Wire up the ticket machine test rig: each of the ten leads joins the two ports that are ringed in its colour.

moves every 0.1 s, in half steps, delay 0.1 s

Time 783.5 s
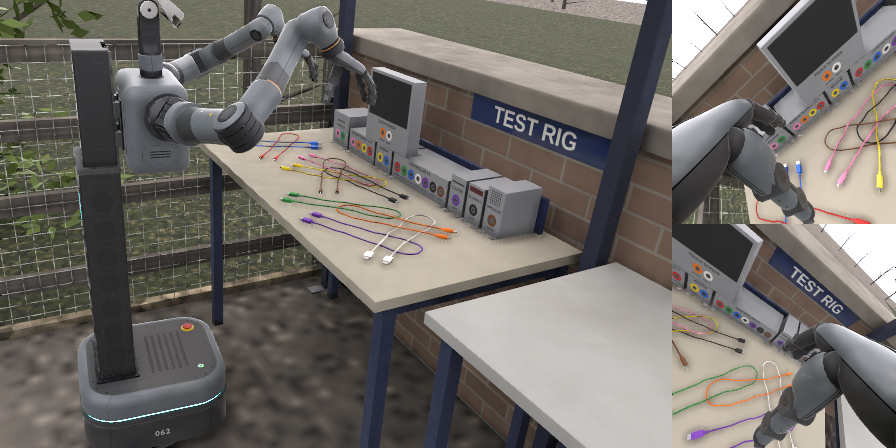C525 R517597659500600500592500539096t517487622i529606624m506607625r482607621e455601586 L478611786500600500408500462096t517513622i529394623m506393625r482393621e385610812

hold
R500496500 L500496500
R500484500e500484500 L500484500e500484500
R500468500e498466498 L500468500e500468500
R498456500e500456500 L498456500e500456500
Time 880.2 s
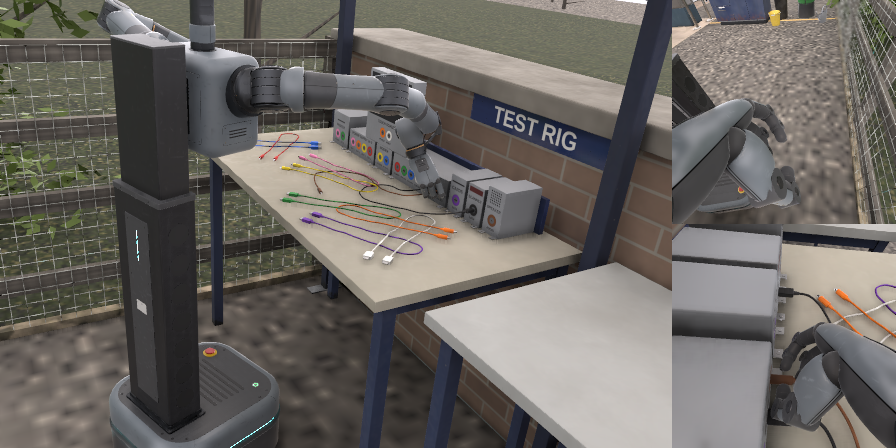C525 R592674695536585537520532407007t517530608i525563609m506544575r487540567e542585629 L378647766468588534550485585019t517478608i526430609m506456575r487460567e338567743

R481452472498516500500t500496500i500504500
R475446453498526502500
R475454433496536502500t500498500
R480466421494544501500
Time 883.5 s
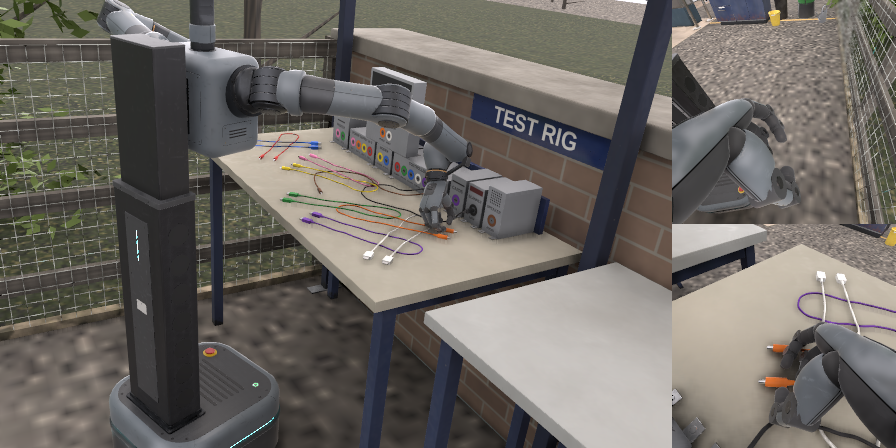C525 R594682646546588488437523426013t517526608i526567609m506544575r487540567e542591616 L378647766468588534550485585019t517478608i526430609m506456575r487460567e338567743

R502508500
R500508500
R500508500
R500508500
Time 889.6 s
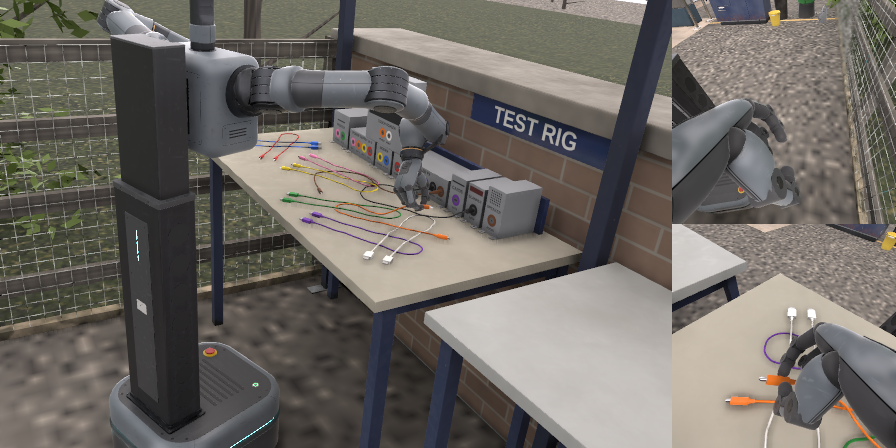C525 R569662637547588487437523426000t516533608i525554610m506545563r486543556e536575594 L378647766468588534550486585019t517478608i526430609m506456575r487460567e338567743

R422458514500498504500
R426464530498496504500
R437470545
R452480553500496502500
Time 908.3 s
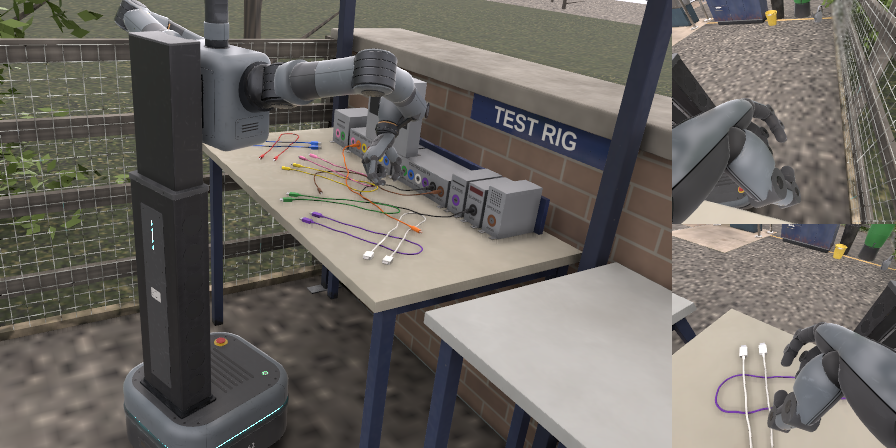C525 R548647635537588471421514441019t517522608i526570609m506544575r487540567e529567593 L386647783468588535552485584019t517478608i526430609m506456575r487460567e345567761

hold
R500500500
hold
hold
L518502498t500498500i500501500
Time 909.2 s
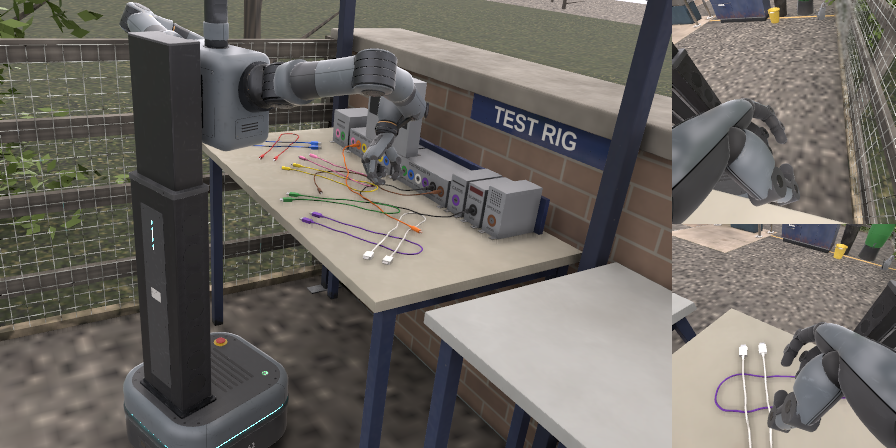C525 R548647635537588471421514441019t517522608i526570609m506544575r487540567e529567593 L396648783468588535550484585014t517475607i526432608m506456575r487460566e352574769

L609514494500496498500t500501500i500501500m500500499r500500501
L612514492502496498500t500497499i500504499m500500499r500500499
L612516492502496496500t499504502i500496503m500500502r500500501e592544540
L611516494i500497502e599526533
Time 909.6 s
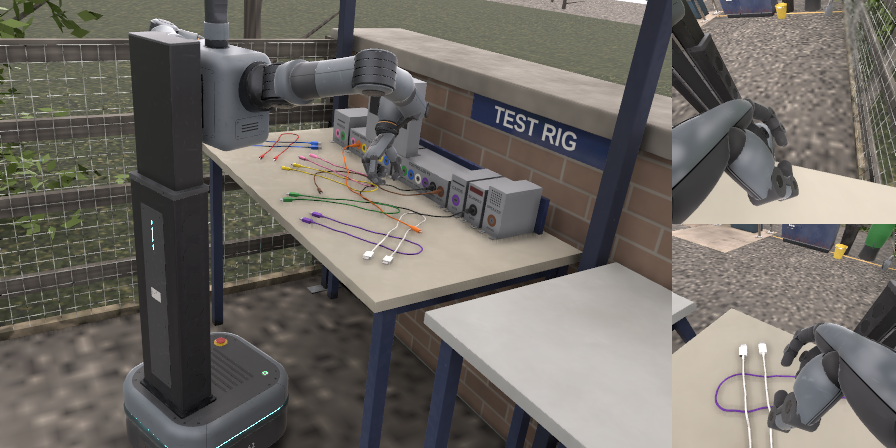C525 R548647635537588471421514441019t517522608i526570609m506544575r487540567e529567593 L417651782468588535548483586010t518472606i526436607m506456573r487460566e366584778

Re500504500 L609518494502498496500r500500501e604510523
L609520494502498496500e607506516
L609520494502496496500t500501500e608516506
L609522494e607512498
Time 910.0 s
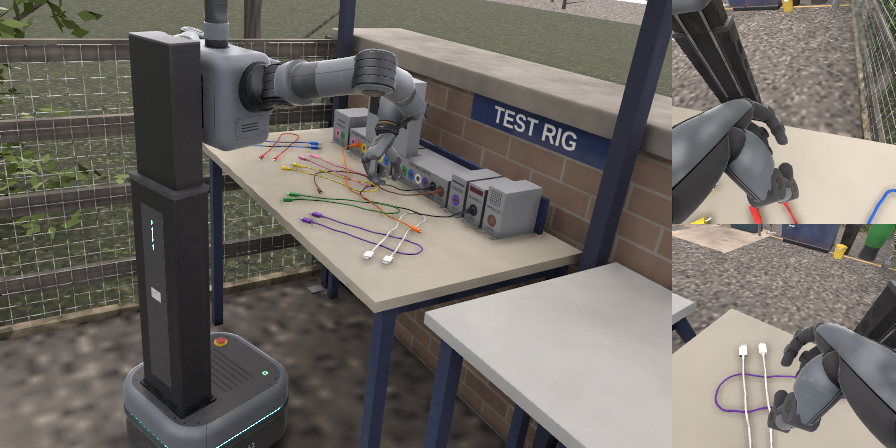C525 R548647635537588471421514441019t517522608i526570609m506544575r487540567e529567593 L445656780469588535545481587013t517474608i526433609m506456575r487460566e395589784

Re500500500 L607524496502498496500e606510487
L607526498502498496500
L607532496502496496500
L601542497
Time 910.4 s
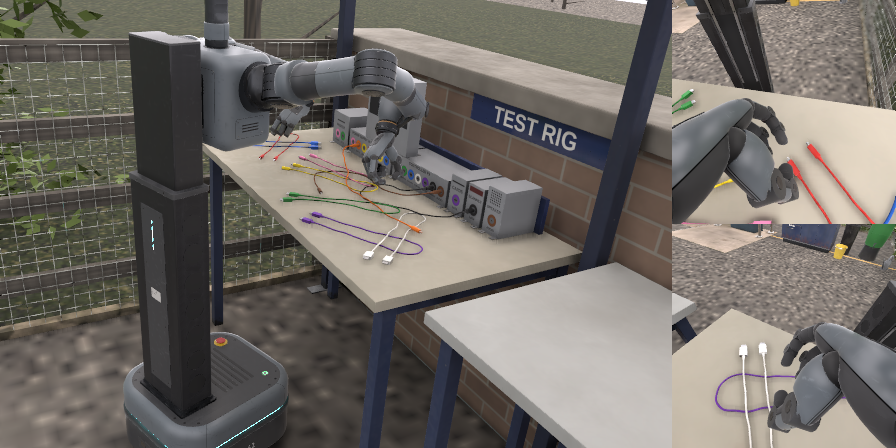C525 R548647635537588471421514441019t517522608i526570609m506544575r487540567e529567593 L466660779469588535543480588013t517474608i526433609m506456575r487460566e413591781

L595546498502498496500
L574552500502498496500
L550554501
L526548503
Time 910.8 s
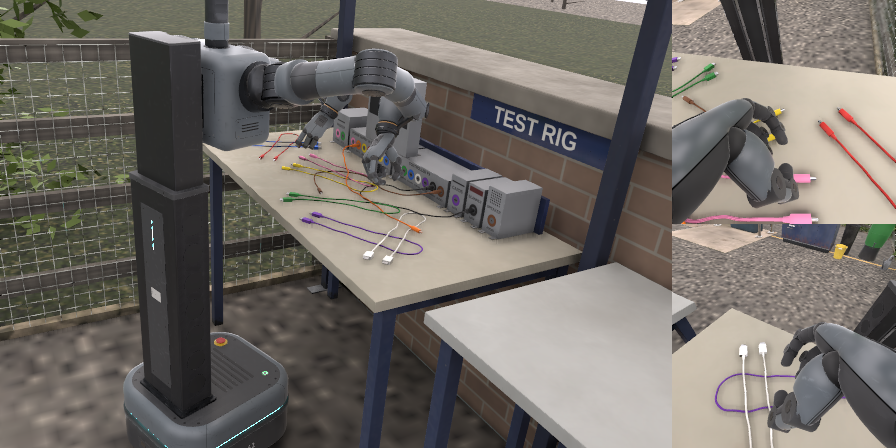C525 R549647635537588471421514441019t517522608i526570609m506544575r487540567e529567593 L488671779468588535540478589013t517474608i526433609m506456575r487460566e438601768

L510536505
L502520504
L498506502500500498500
hold
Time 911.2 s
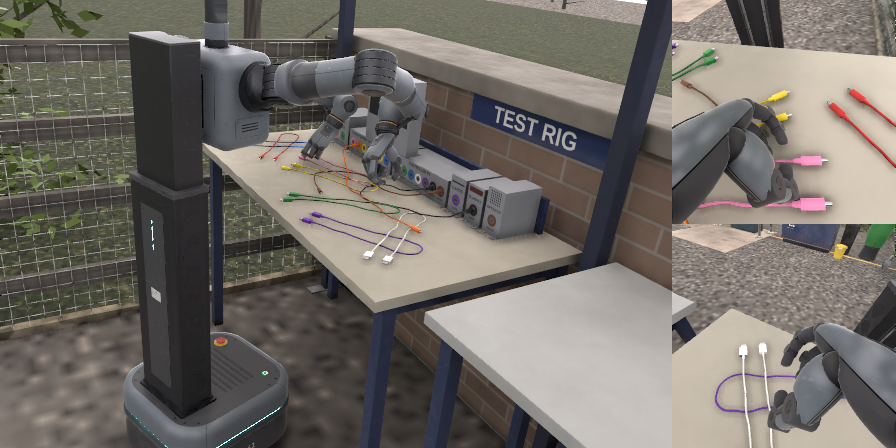C525 R548647635537588471421514441019t517522608i526570609m506544575r487540567e529567593 L491678779469588536540478589013t517474608i526433609m506456575r487460566e440604765

hold
hold
L496502504
L493504505
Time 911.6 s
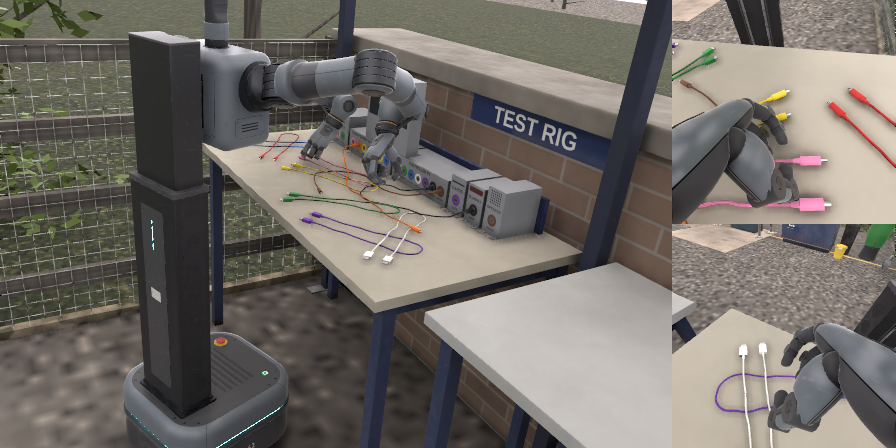C525 R548647635537588471421514441019t517522608i526570609m506544575r487540567e529567593 L490678780470588536540478589013t517474608i526433609m506456575r487460566e440604766

L491504507
L491504505
L493504505
L493504505502502500500
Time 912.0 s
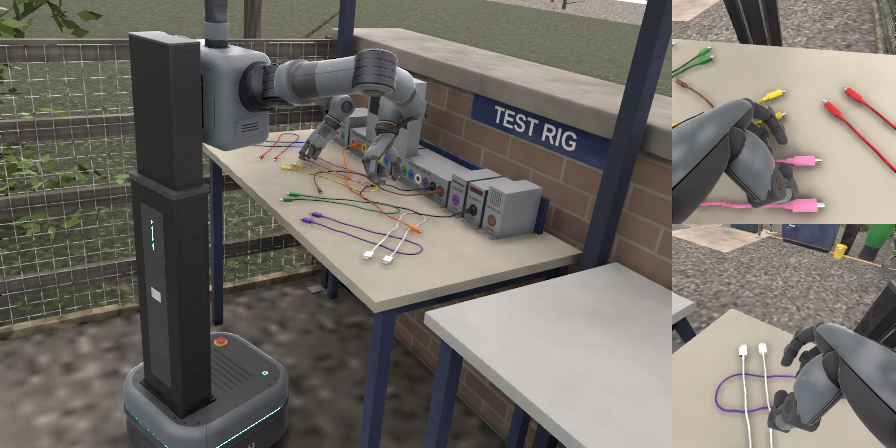C525 R548647635537588471421514441019t517522608i526570609m506544575r487540567e529567593 L488679781470588536540478589013t517474608i526433609m506456575r487460566e439604766

L493504505
L493504505
L491506505
L491506505500502500500
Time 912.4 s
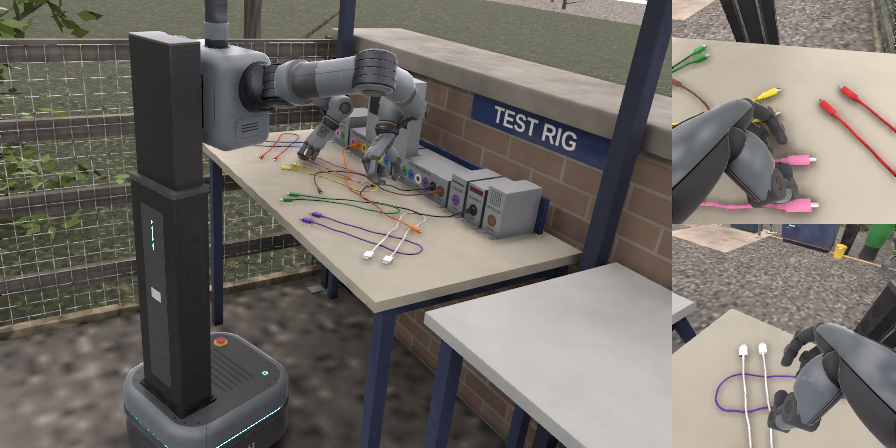C525 R548647635537588471421514441019t517522608i526570609m506544575r487540567e529567593 L487680782470588537541477588013t517474608i526433609m506456575r487460566e437604767

L493508505
L496508504
L496508504
L496508504
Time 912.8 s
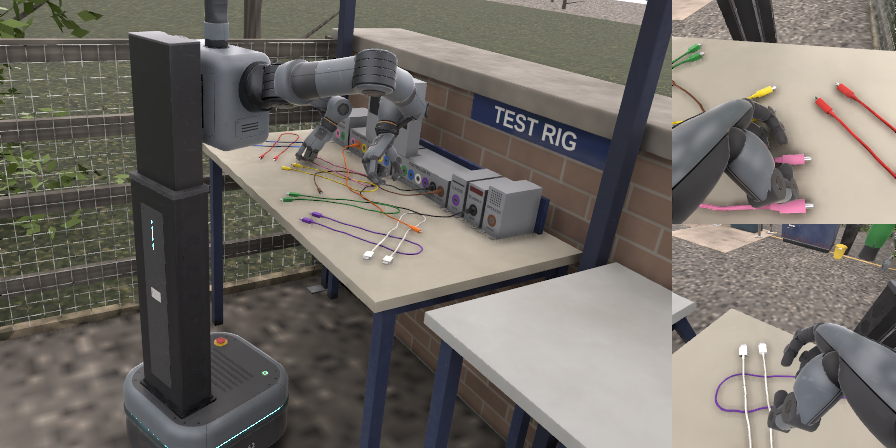C525 R548647635537588471421514441019t517522608i526570609m506544575r487540567e529567593 L486682783470588537541477588013t517474608i526433609m506456575r487460566e437605768

L498508504
L498508502
L498510500
L500508500
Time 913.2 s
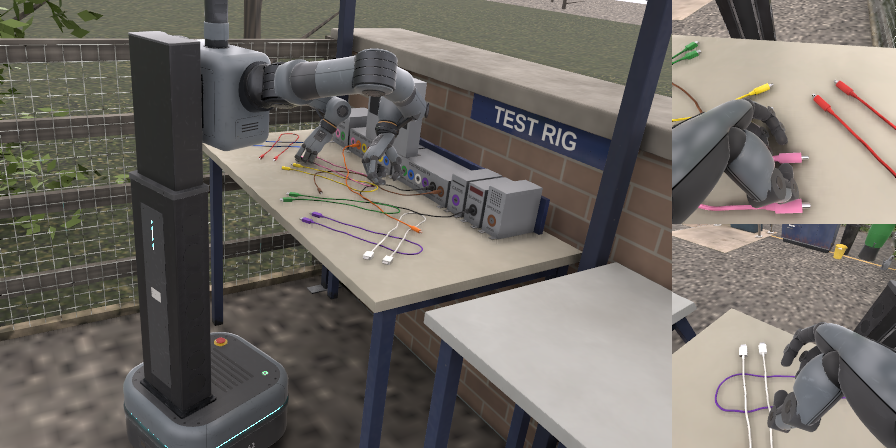C525 R548647635537588471421514441019t517522608i526570609m506544575r487540567e529567593 L485684783470588537541477588013t517474608i526433609m506456575r487460566e437606767

L500508500
L500500500
hold
hold
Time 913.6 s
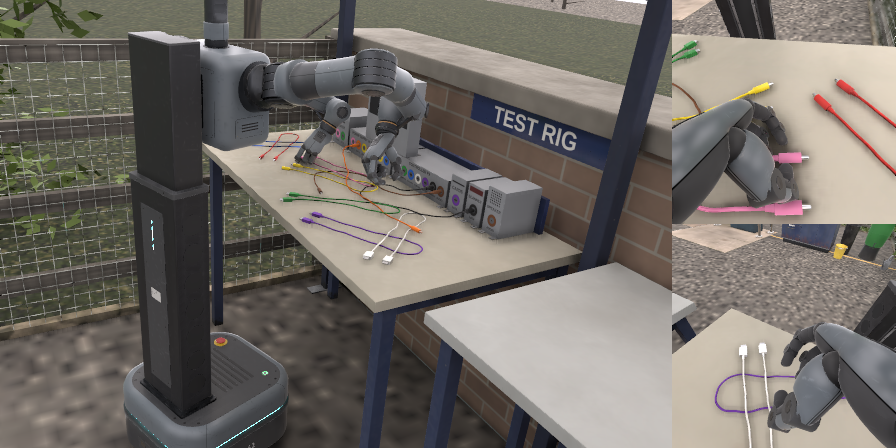C525 R548647635537588471421514441019t517522608i526570609m506544575r487540567e529567593 L485684783470588537541477588013t517474608i526433609m506456575r487460566e437606767

hold
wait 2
L500502500t500497500i500503500
L500504500t500495500i499505500
L500506500
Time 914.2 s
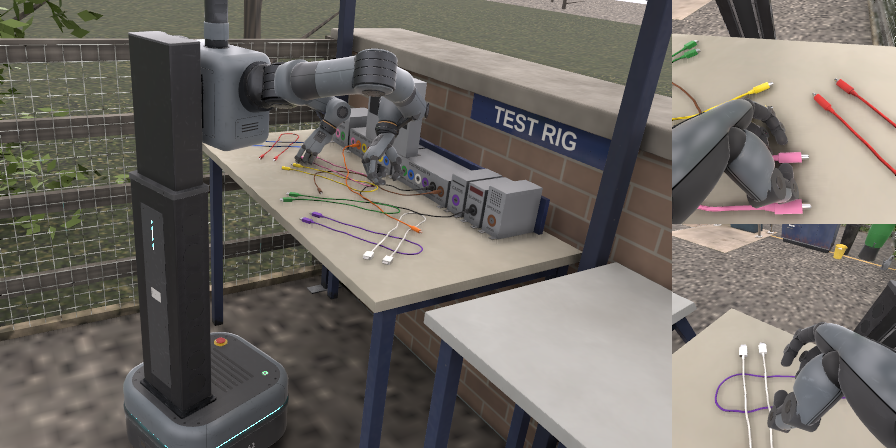C525 R548647635537588471421514441019t517522608i526570609m506544575r487540567e529567593 L485684783470588537541477588011t517473608i526435609m506456575r487460566e437606767

L500506502i499505500
L500508502i499504501
L500508502t500498500i499504501
L500508502t500498500i500504501
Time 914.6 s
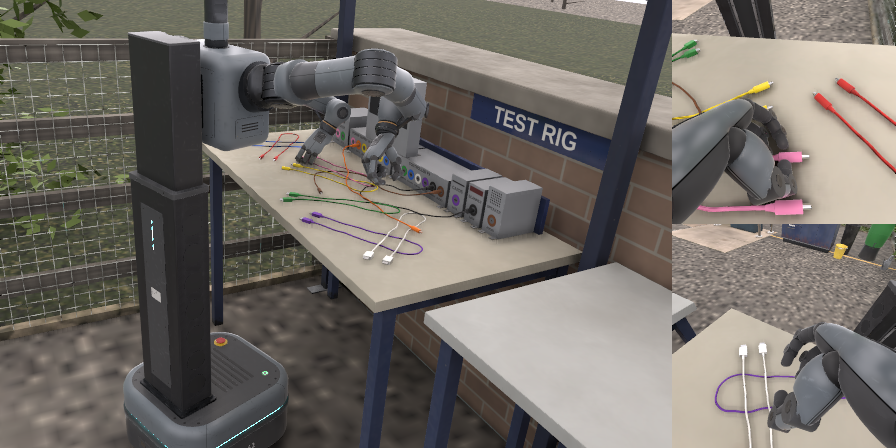C525 R548647635537588471421514441019t517522608i526570609m506544575r487540567e529567593 L485684783470588537541477588004t517469608i525442608m506456575r487460566e437607766

Lt500497500i500504501
Lt500501500i500505500
L500506504t500498499i500501499
L500496504t501494498i500504498m500500498r500500499
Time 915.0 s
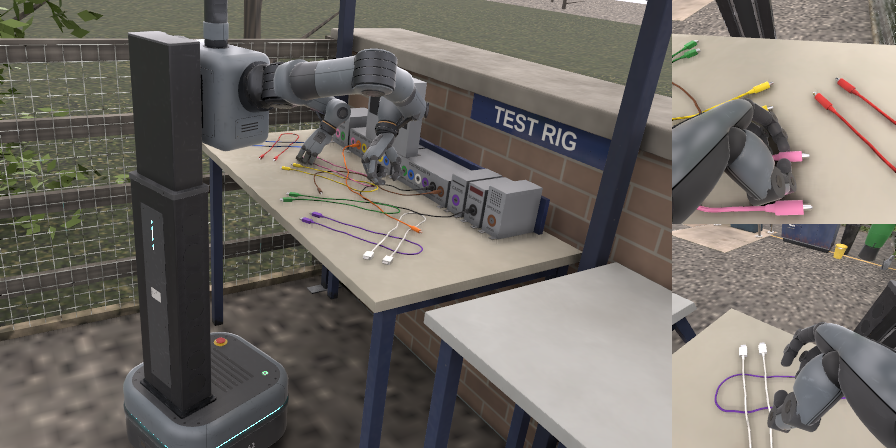C525 R548647635537588471421514441019t517522608i526570609m506544575r487540567e529567593 L485684783470588536541478588001t517468608i525446609m506456575r487460566e437607766

L500486502t501490496i499507496m500500497r500500497
L500478502i499507496m500500497
L498474500t501494498i500505498m500500497r500500497
L498474498t501495498i499504498m500500497r500500497
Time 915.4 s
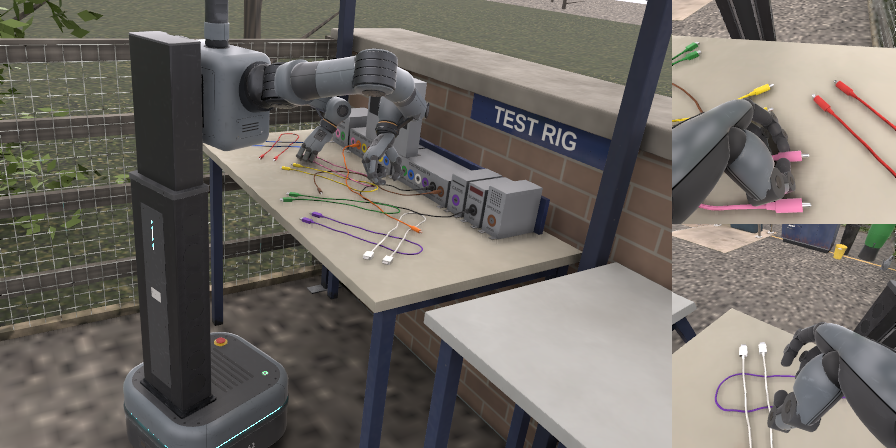C525 R548647635537588471421514441019t517522608i526570609m506544575r487540567e529567593 L485681784470588537541477588000t516467608i525446609m506456572r487460563e436604768

L500476500m500500497r500500497
L500482500m500500497r500500497
L500488500m500500497r500499498
hold
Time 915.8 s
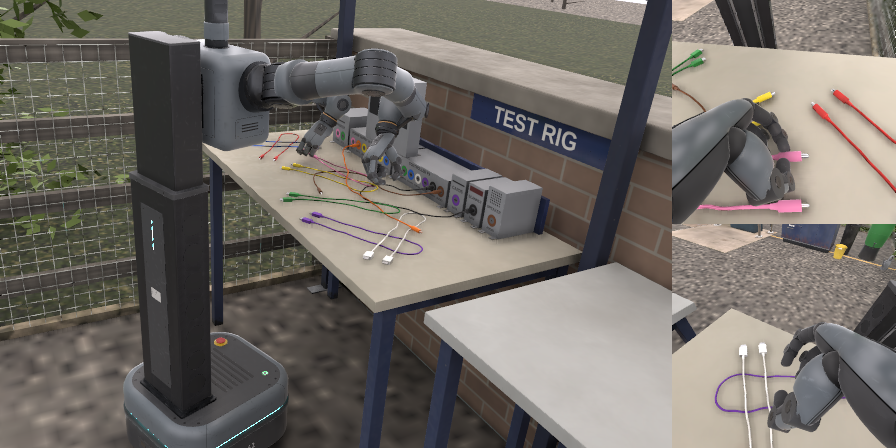C525 R548647635537588471421514441019t517522608i526570609m506544575r487540567e529567593 L485677783470588537541477588000t516467608i525446609m506456568r487460560e435602770

hold
Lm500499499r500499499
hold
L498500502i500505497m500500499r500499499
L491494509t502494498m500500499r500499499
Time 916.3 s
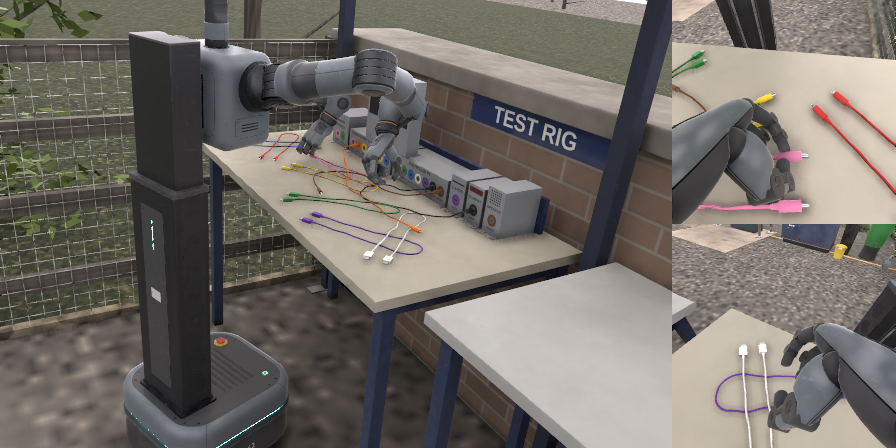C525 R548647635537588471421514441019t517522608i526570609m506544575r487540567e529567593 L485676783470588537541477588000t516467608i525446609m506455566r487458558e435602770

L480488518500498500500t502494497m500500498r500499499
L465480528
L454476537498498500500r500500499
L447472542498496500500
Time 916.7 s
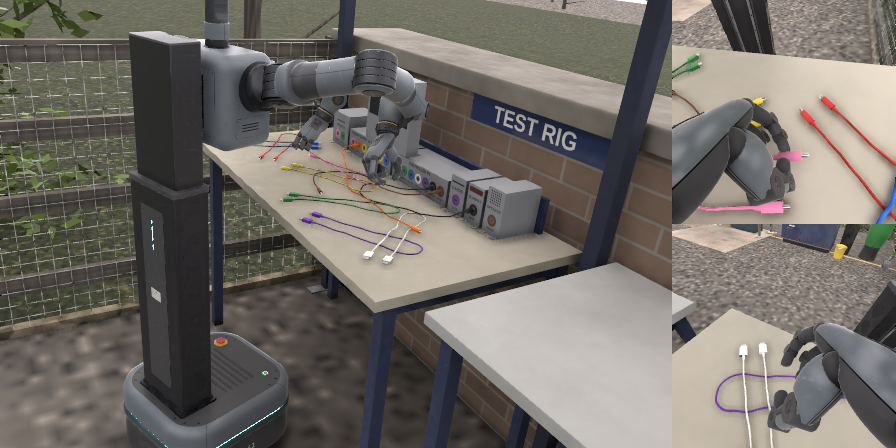C525 R548647635537588471421514441019t517522608i526570609m506544575r487540567e529567593 L478672789470588536540477589000t517467608i525446609m506455564r486457557e428599775

L443470542500496500500
L441470542500496500500
L441472542500496500500
L439474540500496502500
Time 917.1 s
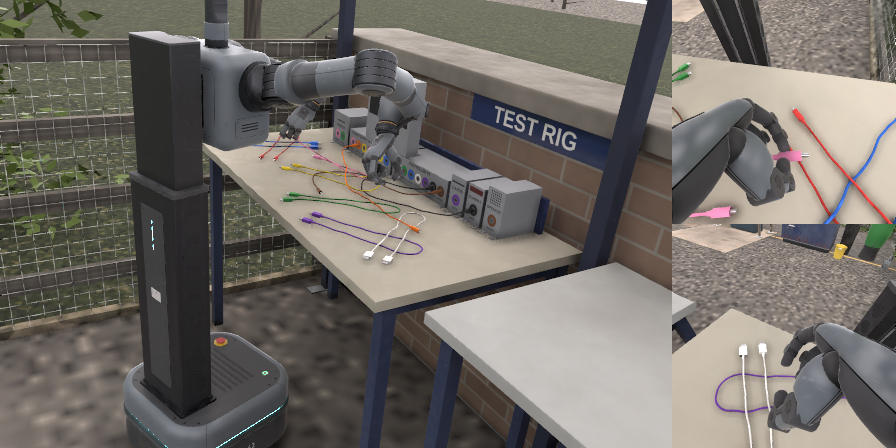C525 R548647635537588471421514441019t517522608i526570609m506544575r487540567e529567593 L466666798469588535538477590000t517467608i525445609m506455564r486457557e415594781

L437476539500496502500
L434478535500496500500
L432478533500496500500
L430480529500494500500
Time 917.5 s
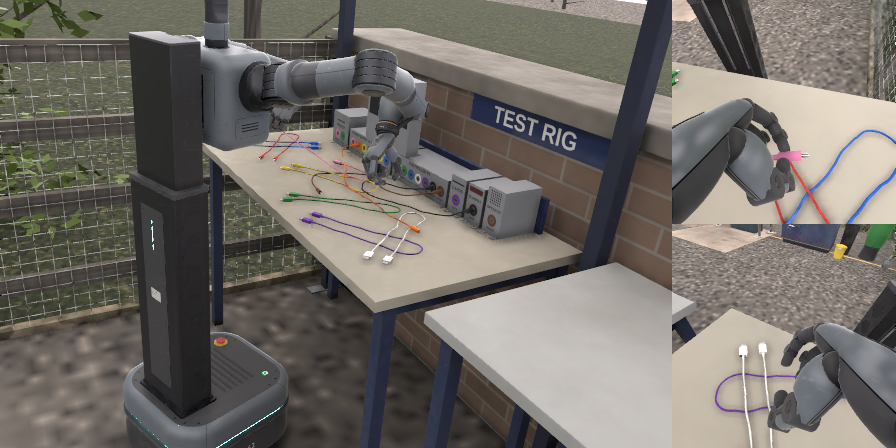C525 R548647635537588471421514441019t517522608i526570609m506544575r487540567e529567593 L451661806468588535535477591000t517467608i525445609m506455564r486457557e403589783

L429484522
L426490518500496502500
L424492514500496502500
L422496510500496500500
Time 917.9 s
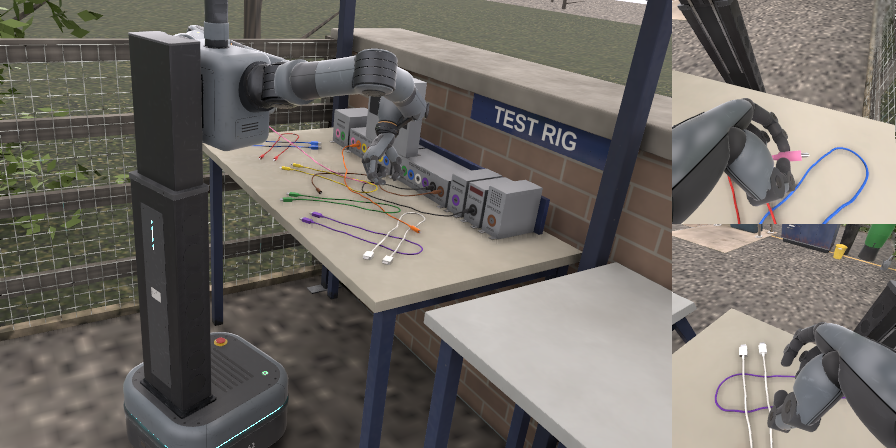C525 R548647635537588471421514441019t517522608i526570609m506544575r487540567e529567593 L435658810467588534532477592000t517467608i525445609m506455564r486457557e389586784

L423498508500494500500
L423500504
L423500502500496500500
L423502502500496500500
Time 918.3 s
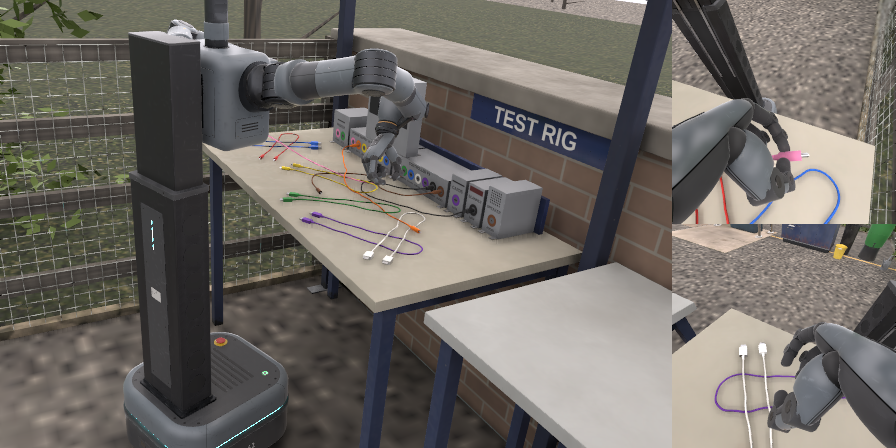C525 R548647635537588471421514441019t517522608i526570609m506544575r487540567e529567593 L418658811466588533529477593000t517467608i525446609m506455564r486457557e374582781

L421502501500496502500
L422502499498496502500
L426504500498496500500
L434504501500496500500
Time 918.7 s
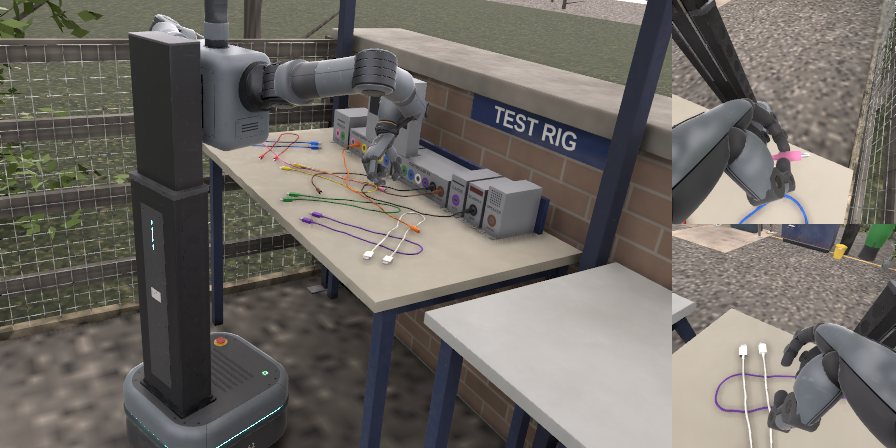C525 R548647635537588471421514441019t517522608i526570609m506544575r487540567e529567593 L401659811465588531526477594000t517467608i525446609m506455564r486457557e363578776

L444502500
L460500502
L472500501
L486502500
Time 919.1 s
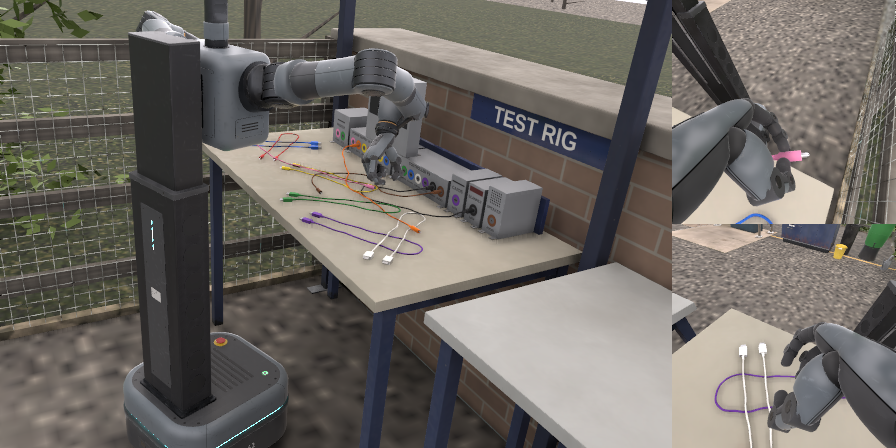C525 R548647635537588471421514441019t517522608i526570609m506544575r487540567e529567593 L391659811464588531525477594000t517467608i525446609m506455564r486457557e357576773

L496500500500498500500
L500500500
hold
hold
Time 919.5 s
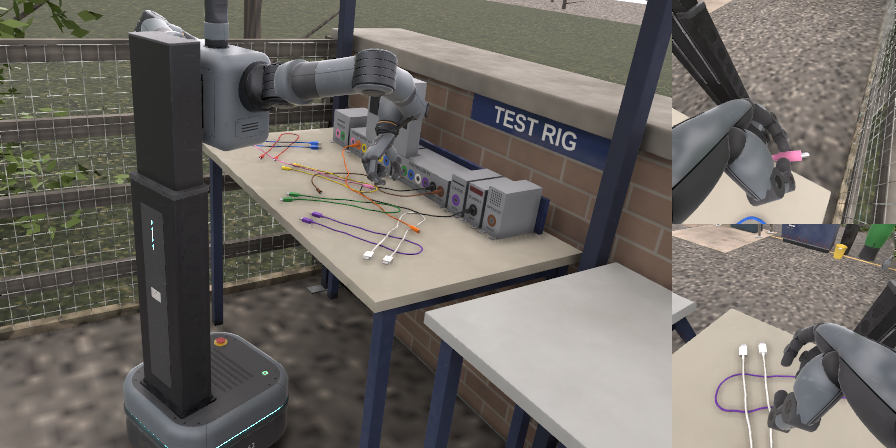C525 R548647635537588471421514441019t517522608i526570609m506544575r487540567e529567593 L390659811464588531524477594000t517467608i525446609m506455564r486457557e357576773

hold
L486498502
L471496507
L453496511500498500500
L436494515500496500500
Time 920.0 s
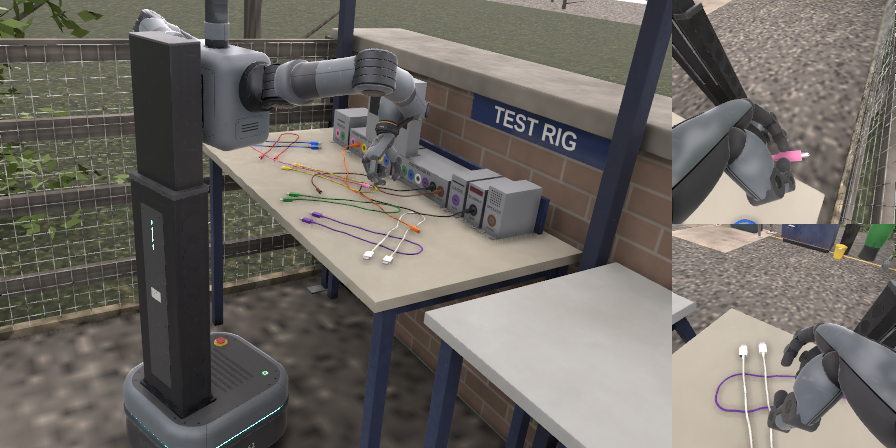C525 R548647635537588471421514441019t517522608i526570609m506544575r487540567e529567593 L385659813464588530524477594000t517467608i525446609m506455564r486457557e354575771

L428490516
L426486516500498500500
L424482514500498500500
L424476512500498500500
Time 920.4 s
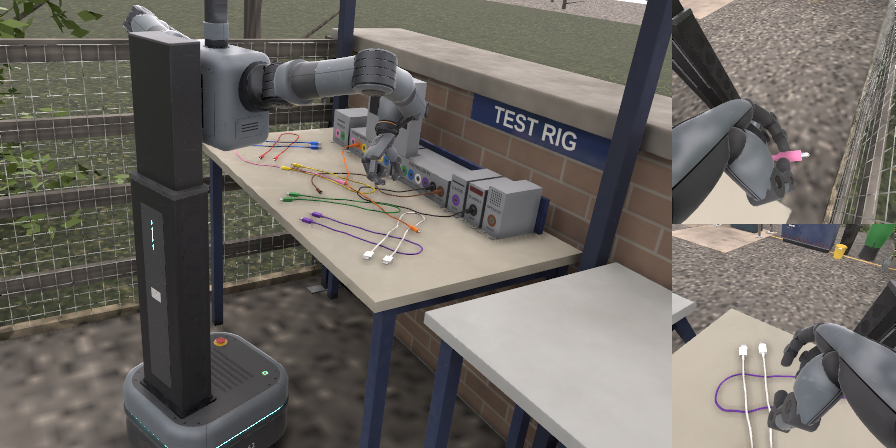C525 R548647635537588471421514441019t517522608i526570609m506544575r487540567e529567593 L368656816463588529522477595000t517467608i525446609m506455564r486457557e348571765

L428468510
L433462507500498502500
L437454501
L442446498
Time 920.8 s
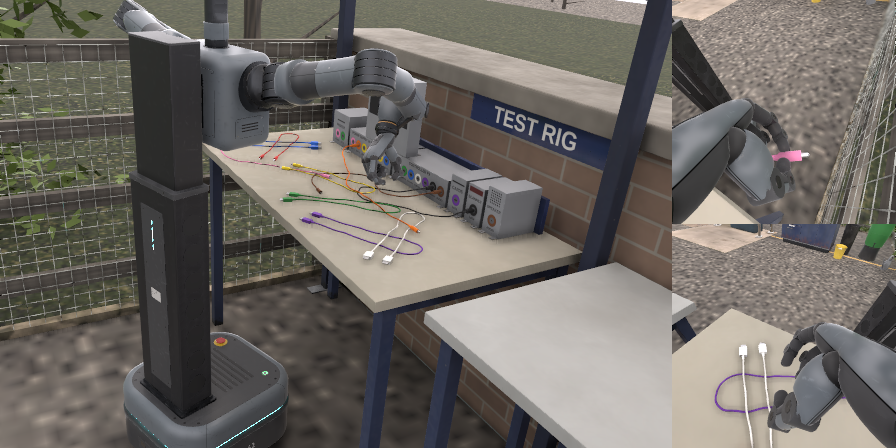C525 R548647635537588471421514441019t517522608i526570609m506544575r487540567e529567593 L353648818463588529521478595000t517467608i525446609m506455564r486457557e343567759

L449440492
L455436491
L461432488e478484461
L465430486
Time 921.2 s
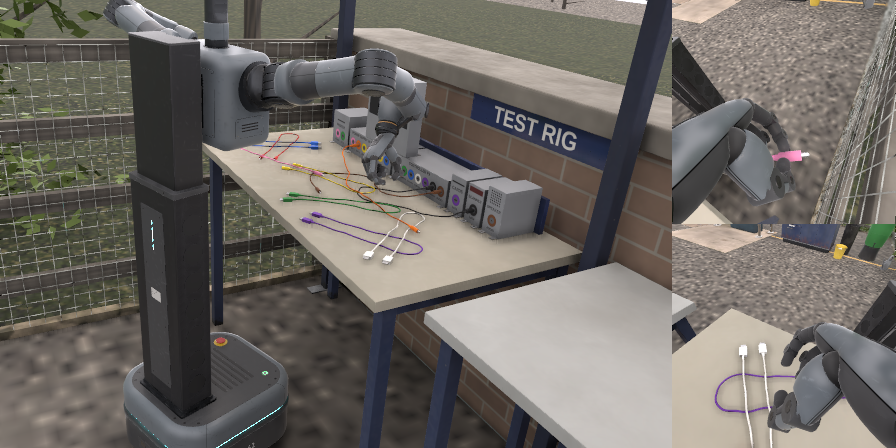C525 R548647635537588471421514441019t517522608i526570609m506544575r487540567e529567593 L343634816463588529521477595000t517467608i525446609m506455564r486457557e339562750

L468430484t501493497i500507496
L469430485t501494498i500506497
L474428483t501493497i500507496
L474430483t501491496i499508495
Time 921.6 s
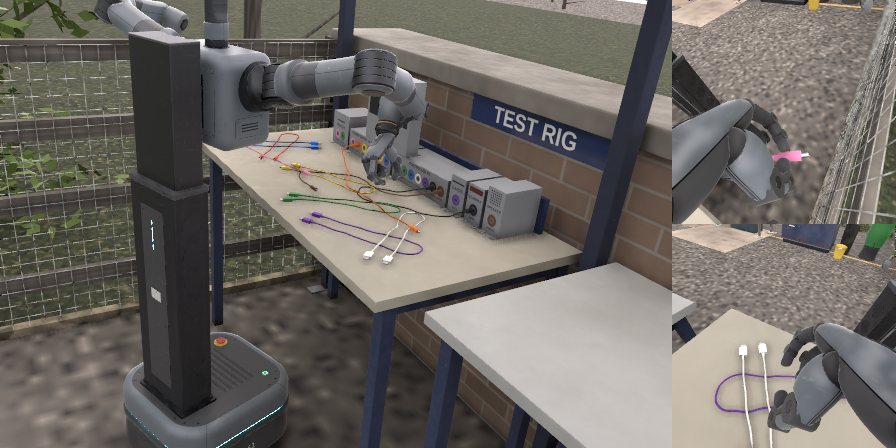C525 R548647635537588471421514441019t517522608i526570609m506544575r487540567e529567593 L337620813463588529521477595000t516467608i525446609m506455564r486457557e336559744

L477438485t501490496i499509494
L481446488t502489495i499510493e500478478
L487460491t503488495i499511493e506478485
L492474495t503488494i499512492e503486490
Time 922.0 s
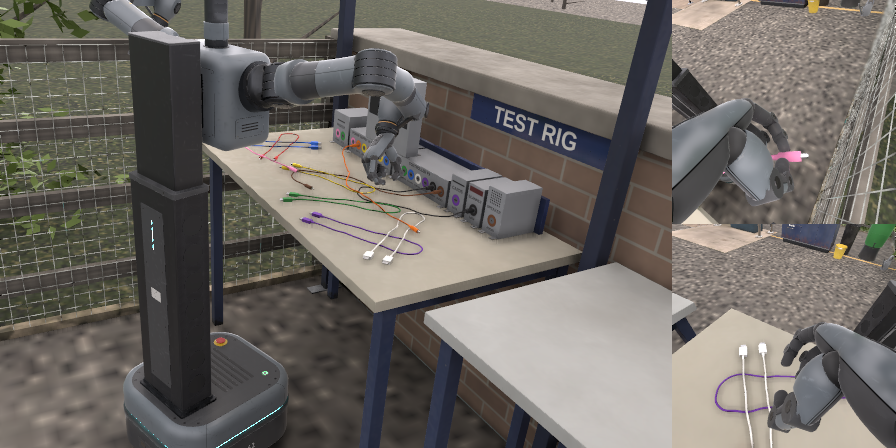C525 R548647635537588471421514441019t517522608i526570609m506544575r487540567e529567593 L332606809463588529521477595000t515466608i525446609m506455564r486457557e335554738

L496486498e500494496
Le500496498
L500502500t503490495i499510493
Lt503494498i500507496m500500499
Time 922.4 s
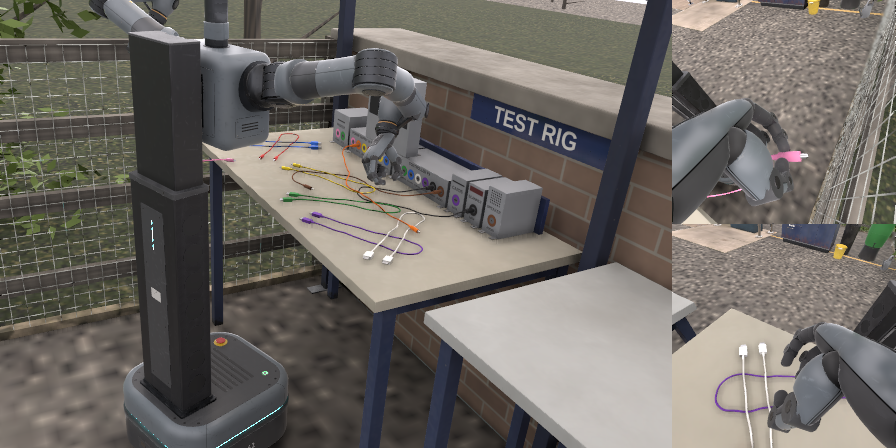C525 R548647635537588471421514441019t517522608i526570609m506544575r487540567e529567593 L331604809463588529521477595000t515466607i525446609m506455564r486457557e335554737

Lt503495498i500506497
hold
hold
hold
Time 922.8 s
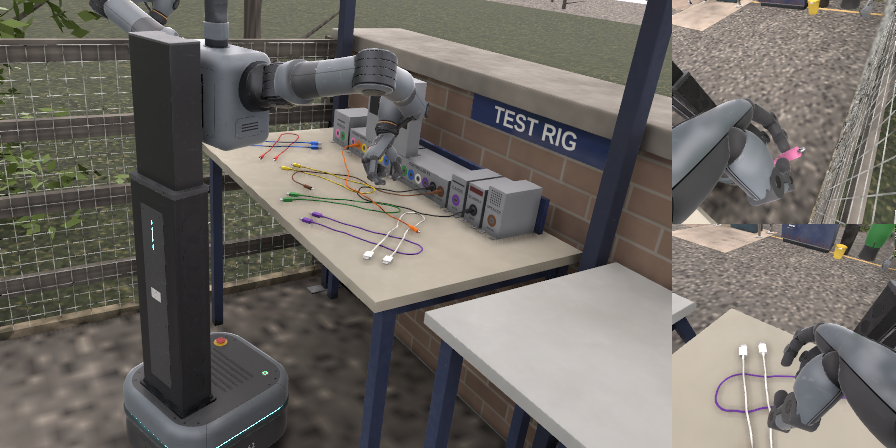C525 R548647635537588471421514441019t517522608i526570609m506544575r487540567e529567593 L332605809463588529521478595000t516467608i525445610m506455563r486457557e335554737

hold
hold
hold
hold
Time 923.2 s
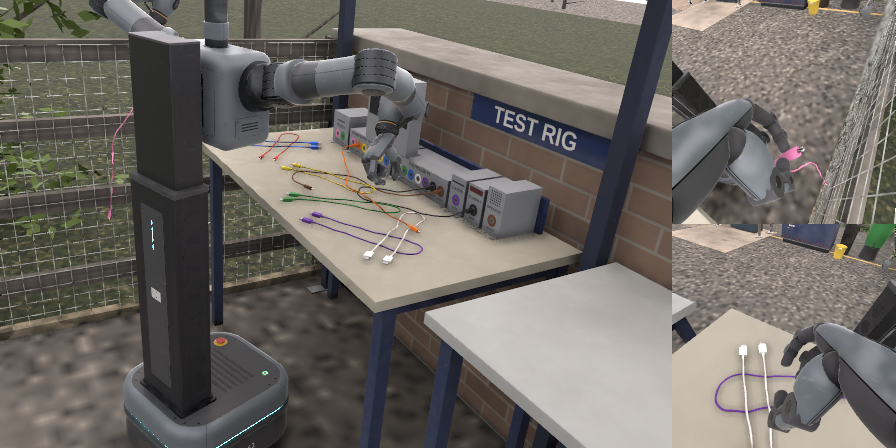C525 R548647635537588471421514441019t517522608i526570609m506544575r487540567e529567593 L331605809463588529521478595000t516467608i525445610m506455563r486457557e335554737

hold
hold
hold
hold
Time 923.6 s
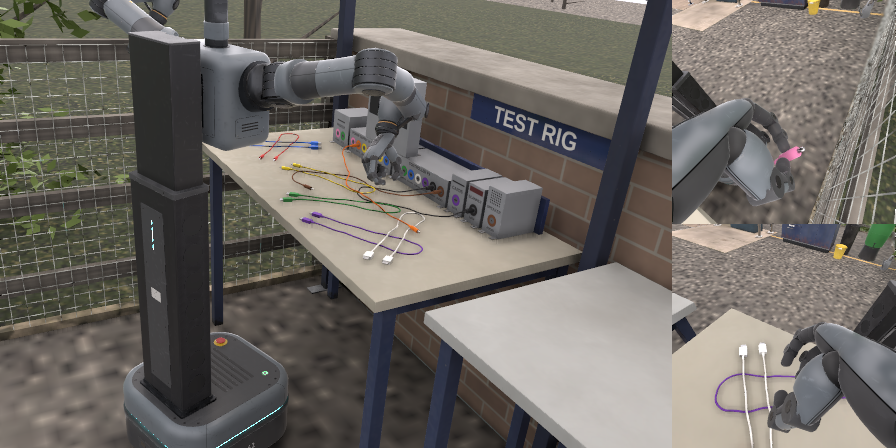C525 R548647635537588471421514441019t517522608i526570609m506544575r487540567e529567593 L331605809463588529521478595000t516467608i525445610m506455563r486457557e335554737

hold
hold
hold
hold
